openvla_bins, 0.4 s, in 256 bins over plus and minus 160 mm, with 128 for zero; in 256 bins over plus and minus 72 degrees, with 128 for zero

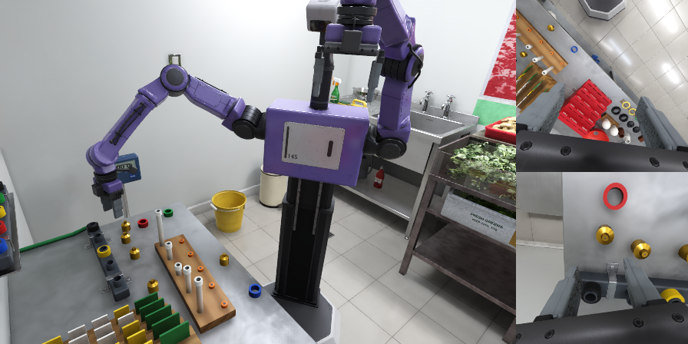R -502 133 1056, -5 90 44, 81 30 -51, 56. L 172 -161 616, -4 89 44, 96 16 -23, 94. Base. Camera 704, 4 -89 -44

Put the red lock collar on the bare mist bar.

171 142 164 128 128 128 152 128 128 128 128 128 128 255 128 128 128
